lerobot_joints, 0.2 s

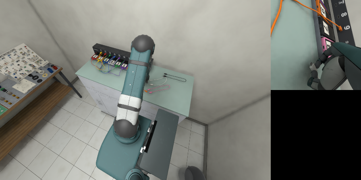R joints 81 45 118 -27 -37, 133 -533 12, -33 -25 -91, 60 -80 0, 1, tips 18 34 106, 19 58 108, 6 44 65. Torso joints 863. Base. Head -66 55. Camera -30 107 784, 23 -52 -82, -91 -41 0
{"j1.pos": 81.4, "j2.pos": 45.4, "j3.pos": 118.1, "j4.pos": -26.5, "j5.pos": -36.8, "grip.pos": 1, "thumb_x.pos": 17.6, "thumb_y.pos": 34.3, "thumb_z.pos": 106.4, "index_x.pos": 18.5, "index_y.pos": 57.5, "index_z.pos": 107.9, "middle_x.pos": 6.4, "middle_y.pos": 43.7, "middle_z.pos": 64.9, "t1.pos": 863.0, "forward.pos": 0.0, "left.pos": 0.0, "turn_left.pos": 0.0, "pan.pos": -65.9, "tilt.pos": 55.0}

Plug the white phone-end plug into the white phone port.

{"j1.pos": 81.1, "j2.pos": 47.3, "j3.pos": 117.4, "j4.pos": -27.9, "j5.pos": -36.8, "grip.pos": 0, "thumb_x.pos": 18.6, "thumb_y.pos": 41.1, "thumb_z.pos": 103.1, "index_x.pos": 19.7, "index_y.pos": 50.7, "index_z.pos": 104.6, "middle_x.pos": 6.4, "middle_y.pos": 44.6, "middle_z.pos": 63.3, "t1.pos": 863.1, "forward.pos": 0.0, "left.pos": 0.0, "turn_left.pos": 0.0, "pan.pos": -65.9, "tilt.pos": 55.0}
